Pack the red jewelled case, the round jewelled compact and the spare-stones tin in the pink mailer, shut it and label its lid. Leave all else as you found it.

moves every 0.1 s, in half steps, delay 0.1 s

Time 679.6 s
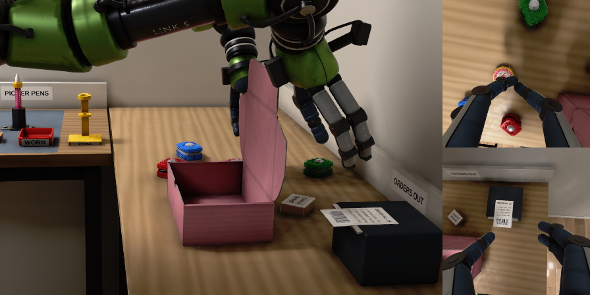C516 R537552451543589515532500405071t500455646i512544647m488544647e434518433 L515580568510599506520504402008t500505646i512495647m488465647e424514553

L497496503t500509499i500491499m500518500
L487484523500494500500t500518499i500483499m500510500
L477472547500488500500t500526500i500476500m500498500
L475494551500486500500t500528500i500472500m500483499
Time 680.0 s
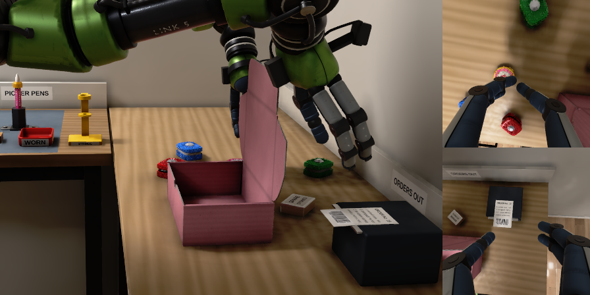C516 R537552451543589515532500405071t500455646i512544647m488544647e434518433 L514580569510599506521504402012t500512645i512489646m488477647e424515553

L480526537t500527500i500471500m500476500
L487538519500494500500
L493528508
hold
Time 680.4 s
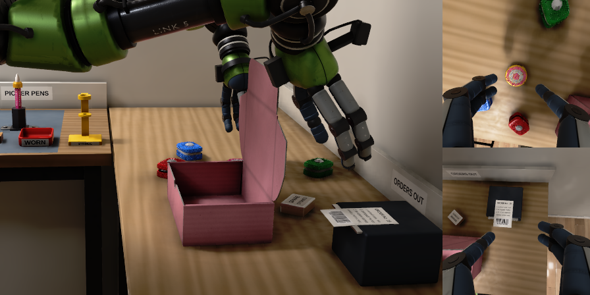C516 R537551451543589515532500405071t500455646i512544647m488544647e434518433 L511581575509599506527504404069t500544646i512458647m488457647e422515555

L498502499t500502500
R498498499
hold
hold
L498526499t500497500i500504500m500503500
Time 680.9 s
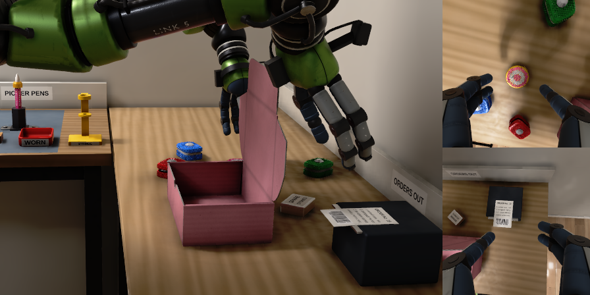C516 R537551451543589515532500405071t500455646i512544647m488544647e434518433 L511583576509599507528504404078t500548646i512453647m488453647e422515555

L500550500t500495500i500505500m500504500
L500566500i500505500m500504500
L500564500t500495500i500505500m500505500
L498550499t500495500i500505500m500505500
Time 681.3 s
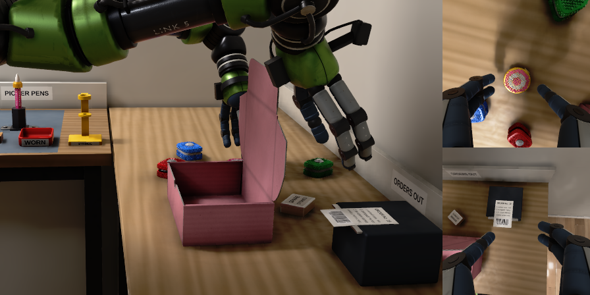C516 R537551451543589515532500405071t500455646i512544647m488544647e434518433 L511591576509599506528504404070t500544646i512457647m488457647e424514555

L498536499t500495500i500505500m500505500
Lt500495500i500505500m500505500
Lt500495500i500505500m500505500
Lt500495500i500505500m500505500
